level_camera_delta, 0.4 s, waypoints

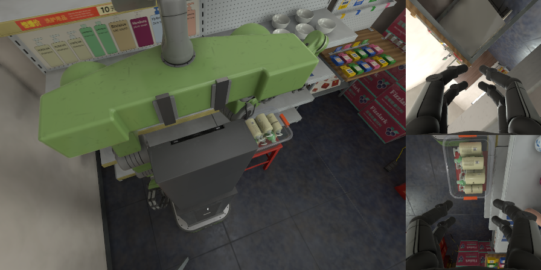R 487 787 738, 0 100 -1, -34 1 94, 74, tips 18 -45 147, 18 45 147, -18 45 147, -18 -45 147. L -235 1094 147, 20 19 -96, 65 71 27, 20, tips 18 18 146, 18 -18 147, -18 -18 147, -18 18 147. Base. Camera 1863, 0 88 47, 100 0 0

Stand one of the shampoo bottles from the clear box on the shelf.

R501501500500500500501i500500500m500500500r500500500 L501500500500500500499t500500500i500501500m500500500r500500500 B543524500
